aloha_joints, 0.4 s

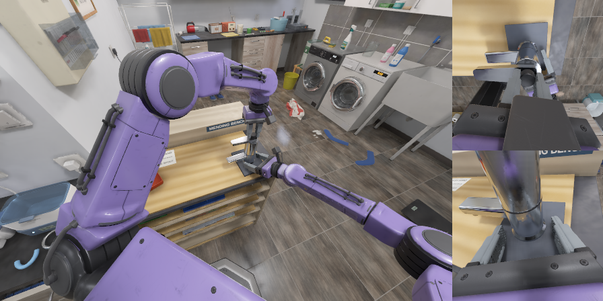R joints 77 21 76 79 -29 -9 112, 580 117 41, 33 86 -39, 93 -35 0, 78. L joints 137 -2 15 72 13 -79 74, 590 139 195, 0 0 -100, 57 -82 0, 25. Torso joints 758. Base. Head 26 48. Camera 116 33 612, 60 29 -74, 44 -90 0
[2.399, -0.042, 0.266, 1.251, 0.229, -1.374, 1.288, 0.27, 1.342, 0.363, 1.324, 1.385, -0.513, -0.152, 1.954, 0.83, 0.758, 0.000, 0.000, 0.000, 0.452, 0.838]

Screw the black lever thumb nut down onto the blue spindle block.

[2.312, 0.114, 0.490, 1.216, -0.037, -1.460, 0.373, 0.21, 1.347, 0.337, 1.291, 1.349, -0.511, -0.163, 1.966, 0.83, 0.757, 0.000, 0.000, 0.000, 0.452, 0.838]
